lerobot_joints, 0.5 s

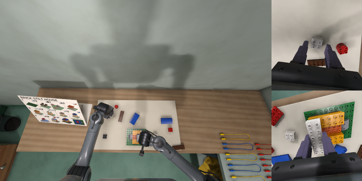R joints -13 19 -47 107 -24 -83 75, 190 -54 895, 0 0 -100, 2 100 0, 31. L joints -8 3 -5 87 -15 -79 -97, 370 216 856, 0 0 -100, 89 -46 0, 46. Torso joints 658. Base. Head 0 68. Camera 217 0 1766, 37 0 -93, 0 -100 0
{"right_j1.pos": -13.4, "right_j2.pos": 19.2, "right_j3.pos": -46.5, "right_j4.pos": 106.5, "right_j5.pos": -24.4, "right_j6.pos": -82.9, "right_j7.pos": 75.0, "right_grip.pos": 32, "left_j1.pos": -7.5, "left_j2.pos": 3.4, "left_j3.pos": -5.0, "left_j4.pos": 87.5, "left_j5.pos": -14.7, "left_j6.pos": -79.5, "left_j7.pos": -97.5, "left_grip.pos": 48, "t1.pos": 657.7, "forward.pos": 0.0, "left.pos": 0.0, "turn_left.pos": 0.0, "pan.pos": -0.1, "tilt.pos": 68.0}

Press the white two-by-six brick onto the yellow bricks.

{"right_j1.pos": -10.9, "right_j2.pos": 19.9, "right_j3.pos": -48.3, "right_j4.pos": 103.5, "right_j5.pos": -28.2, "right_j6.pos": -80.4, "right_j7.pos": 80.0, "right_grip.pos": 0, "left_j1.pos": -7.5, "left_j2.pos": 3.4, "left_j3.pos": -5.0, "left_j4.pos": 87.5, "left_j5.pos": -14.7, "left_j6.pos": -79.5, "left_j7.pos": -97.5, "left_grip.pos": 48, "t1.pos": 657.8, "forward.pos": 0.0, "left.pos": 0.1, "turn_left.pos": 0.0, "pan.pos": 0.0, "tilt.pos": 68.0}
